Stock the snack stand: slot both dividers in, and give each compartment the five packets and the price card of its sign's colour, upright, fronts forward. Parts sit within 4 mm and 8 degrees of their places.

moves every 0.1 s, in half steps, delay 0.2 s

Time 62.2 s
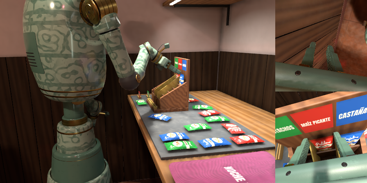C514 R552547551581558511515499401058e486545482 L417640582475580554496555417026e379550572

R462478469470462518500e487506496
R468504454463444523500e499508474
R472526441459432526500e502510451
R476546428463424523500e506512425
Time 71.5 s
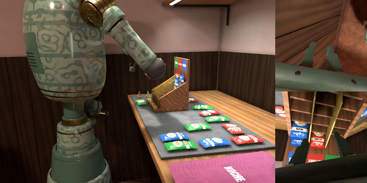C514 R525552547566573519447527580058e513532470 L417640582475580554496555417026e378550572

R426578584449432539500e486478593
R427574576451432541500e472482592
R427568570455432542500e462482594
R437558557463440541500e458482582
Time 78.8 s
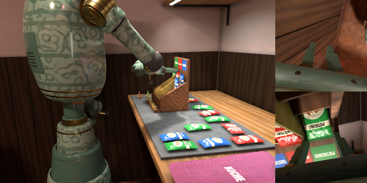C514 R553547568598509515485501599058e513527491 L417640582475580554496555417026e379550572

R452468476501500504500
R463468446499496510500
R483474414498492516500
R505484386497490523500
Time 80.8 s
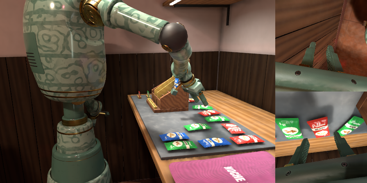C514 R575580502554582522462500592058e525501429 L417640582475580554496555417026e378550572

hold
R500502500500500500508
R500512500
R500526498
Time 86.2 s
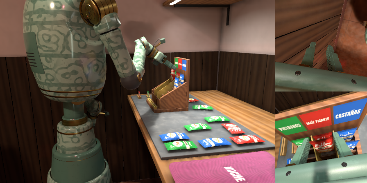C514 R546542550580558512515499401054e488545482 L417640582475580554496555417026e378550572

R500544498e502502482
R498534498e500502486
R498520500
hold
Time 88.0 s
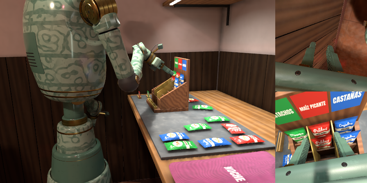C514 R543549549580559512515499401058e485547478 L417640582475580554496555417026e379550572

R520490376492502533500e470510484
R533510367491502538500e476508487
R543534369491500538500e488506487
R548550377491500538500e500502488
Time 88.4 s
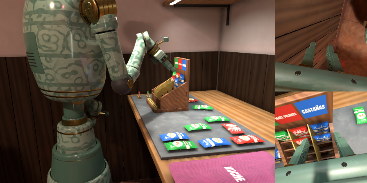C514 R543543528567574508515498401058e478549477 L417640582475580555496555417026e379550572

R551562382491500538500e516498484
R553568384493498539500e530494480
R556572388495498539500e543492476
R554572392495498537500e551488471
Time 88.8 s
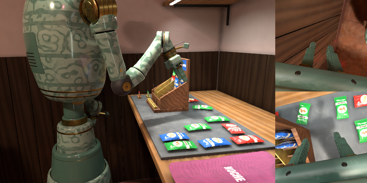C514 R553554503544590504517497401058e478549474 L417640582475580554496555417026e378550572

R552572392495500537500e560482464
R550570391495500539500e567476455
R545568397495500537500
R538564408495500535500
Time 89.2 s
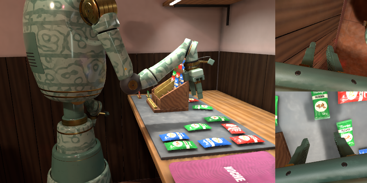C514 R564569481517598502518499402058e488547468 L417640582475580554496555417026e378550572

R526548436495500527500
R513532462496500519500
R504514483497500508500
R501504494
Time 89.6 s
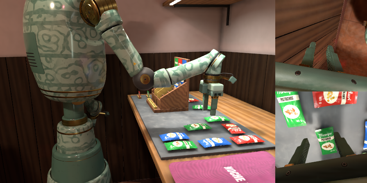C514 R571580465494600500519501402058e502540459 L417640582475580555496555417026e378550572

R500500500498500500500
hold
hold
R500512500500500500517
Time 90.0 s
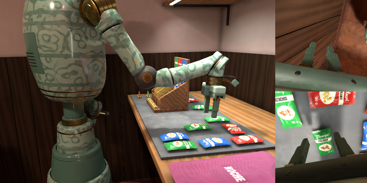C514 R571582464491600499519500402058e504539458 L417640582475580555496555417026e378550572

R502528500
R502548500
R502560502500498498500
R502554502
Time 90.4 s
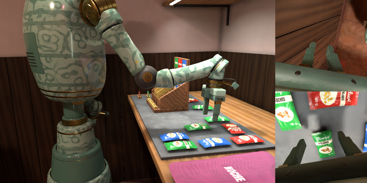C514 R571584464491600498519500402075e504539457 L417640582475580554496555417026e378550572

R500538500
R500518500
hold
hold
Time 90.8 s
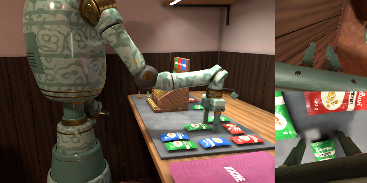C514 R571596464492600498520500402075e504538455 L417640582475580554496555417026e378550572

hold
hold
R500498500500500500477
hold
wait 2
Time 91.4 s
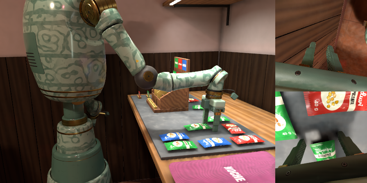C514 R571596464492600498520500402073e504538455 L417640582475580554496555417026e378550572

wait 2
R497484504500500498500
R492466513501502492500
R483442537500502484500
R473424558501502476500
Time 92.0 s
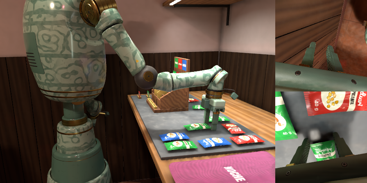C514 R571595464492600498520500402054e504539455 L417640582475580554496555417026e378550572

R465412575500502470500
R459410586500502468500
R456410593502502466500
R454410595501502464500
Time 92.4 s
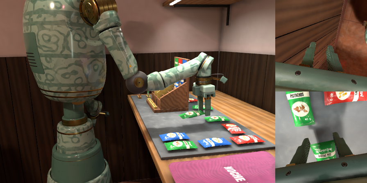C514 R567580475509600498518497402054e493545460 L417640582475580554496555417026e378550572

R454410597501502460500
R452414597503502459500e459508526
R452418599504500457500e470506514
R453420601504498455500e479504509
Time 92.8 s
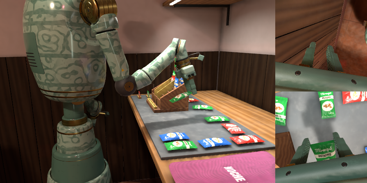C514 R558562494535594498515492402054e482549470 L417640582475580554496555417026e379550572

R452424609506498453500e493500505
R455430617510498450500e509496505
R462442622511496448500e525494507
R467450629513496444500e537490517
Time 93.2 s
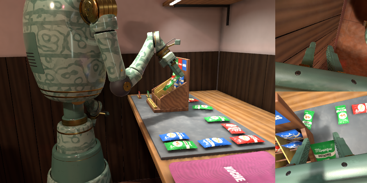C514 R548545515563577500513490401054e477549472 L417640582475580555496555417026e379550572

R473460633515496446500e542486531
R476464636517494445500e542480545
R480472628515492448500e539478549
R486480609514494452500e531476548
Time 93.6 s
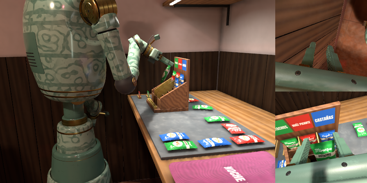C514 R541536537585552506511493401054e483547477 L417640582475580555496555417026e379550572

R492490578511496462500e523482535
R498496547507496475500
R501502520
hold
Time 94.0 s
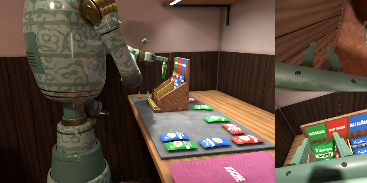C514 R537530563598515513513500401054e489543487 L417640582475580554496555417026e379550572

hold
hold
R512510500
R523520503
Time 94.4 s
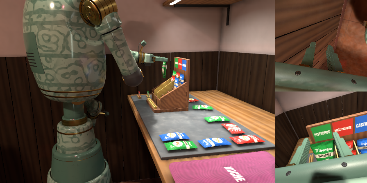C514 R537531566598510514514500401054e490542488 L417640582475580554496555417026e378550572

R533530506500498498500
R537538507498498498500
R529546504
R514548502
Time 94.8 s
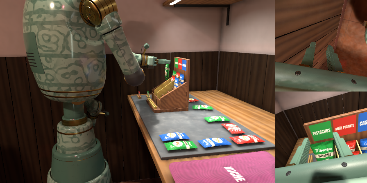C514 R543535566598509515515500401054e492542487 L417640582475580554496555417026e378550572

R502548502e501500496
R500548502
R500544500
R498536500
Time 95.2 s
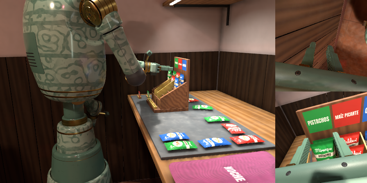C514 R546545567598509515515499401054e493542486 L417640582475580554496555417026e378550572

R498520500
hold
hold
R500500498500500500504
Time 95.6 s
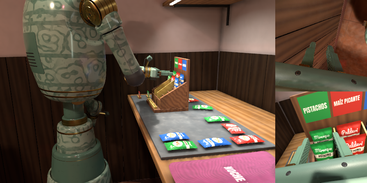C514 R546551567598509515515499401054e492542487 L417640582475580554496555417026e378550572

hold
hold
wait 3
R486492498
R471482494
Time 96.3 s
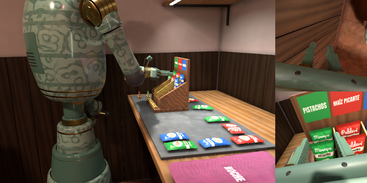C514 R546552567598509515515499401058e492542486 L417640582475580554496555417026e379550572

R456474486499500504500
R450472470497500508500
R457486435492500517500e479520446
R469500399489502526500e481522418
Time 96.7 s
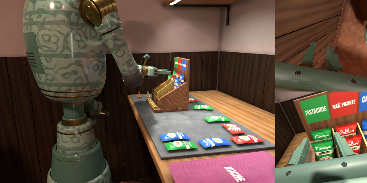C514 R542549566598509515515499401058e489544485 L417640582475580554496555417026e379550572

R483516373482504533500e479520400
R496530361479506539500e475514398
R508542362474506546500e472506407
R517550365470508550500e468502424
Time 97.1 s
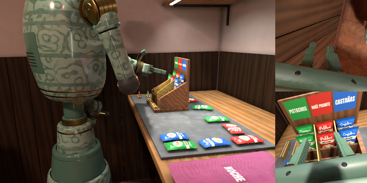C514 R533547551596525514516495401058e485548470 L417640582475580554496555417026e379550572

R523556366467508557500e466502442
R525560366468508561500e467502460
R525558368474508560500e470502474
R523554368480510559500e473500481
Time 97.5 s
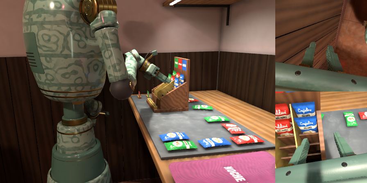C514 R536558519579561500516479404058e479549452 L417640582475580554496555417026e379550572

R519550366485510554500e479498481
R515544367492508549500e485496476
R512538363500508546500e490494467
R508532364507510541500e495488460
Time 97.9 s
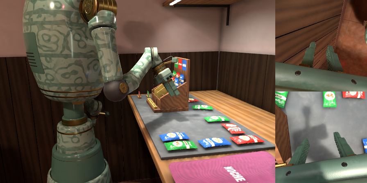C514 R541569493548587486522473406058e474548446 L417640582475580554496555417026e379550572

R507528366513512537500e498484454
R503526367515512536500
R500522377515510534500
R500520393514510530500e519470443
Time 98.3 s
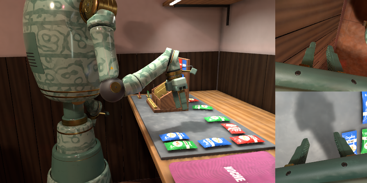C514 R543576465518598488523484404058e472546438 L417640582475580554496555417026e378550572

R498518424509508523500e523466443
R498514454504506518500e519474459
R497508480501502510500
hold
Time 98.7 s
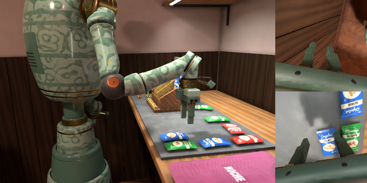C514 R543581443496600498518499402058e476540427 L417640582475580555496555417026e378550572

hold
hold
R500500500
R502508500500500500512
R502520502
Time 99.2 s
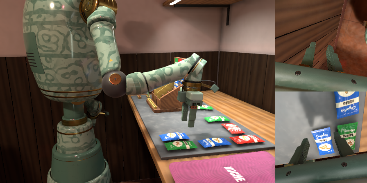C514 R542582440492600499517500401058e477539425 L417640582475580554496555417026e378550572

R502538502
R502556502
R502558502
R502548502
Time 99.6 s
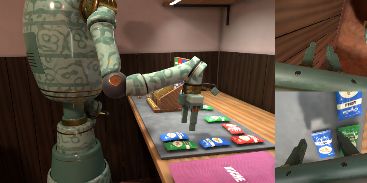C514 R543586440491600499517500401070e477540427 L417640582475580554496555417026e378550572

R502528500
R500512500
hold
hold
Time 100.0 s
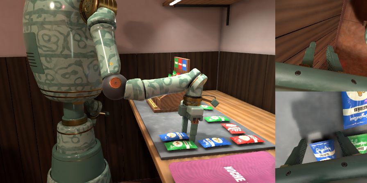C514 R543596440491600499517500401070e476542430 L417640582475580554496555417026e378550572

hold
R500500500498500500482
hold
R500500500500500500500
